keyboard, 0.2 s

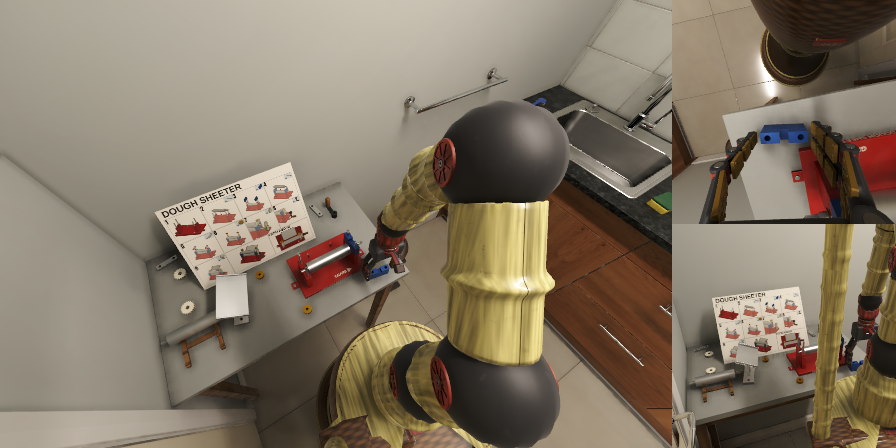R 147 828 386, 0 100 0, -94 0 -35, 85. Base. Camera 1733, 0 82 57, 100 0 0

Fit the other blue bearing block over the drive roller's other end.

> f4 s1
